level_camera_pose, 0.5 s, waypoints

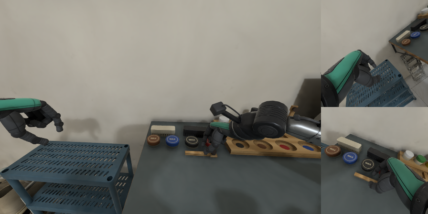R 151 306 333, -38 93 3, 9 1 100, 10, tips 15 29 124, 15 64 125, 6 43 74, -10 40 66, -21 39 59. L -293 184 260, 17 96 21, -26 25 -93, 14, tips 15 -26 124, 15 -68 125, 6 -43 74, -10 -40 66, -21 -39 60. Base. Head 6 10. Camera 343, -1 40 92, 100 2 0
R538576333462593503509501600010t500500500i500500500m500500500r500500500l500500500 L427546315517596521474525407014t500500500i500500500m500500500r500500500l500500500 B500500500 E500500

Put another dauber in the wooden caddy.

R538583333462593503509500600010
